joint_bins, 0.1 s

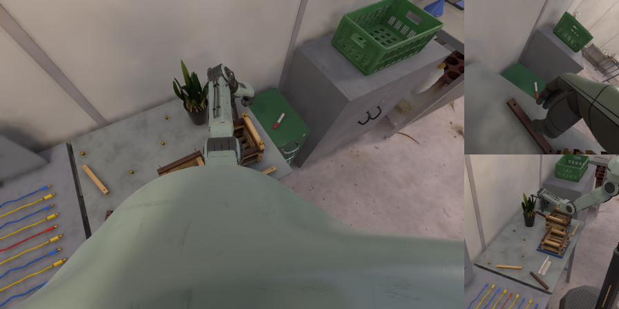R joints 7 37 53 -30 -77 69, 742 -176 59, -2 7 -100, 29 -95 -7, 36, tips 19 29 149, 31 83 149, 8 84 150, -14 49 80. Torso joints 779. Base. Camera 91 -12 878, 43 -8 -90, -19 -98 0

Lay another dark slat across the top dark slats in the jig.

127 126 131 126 121 136 73 128 130 128 128 126 128 128 125 128 128 128 128 128 128 128 128
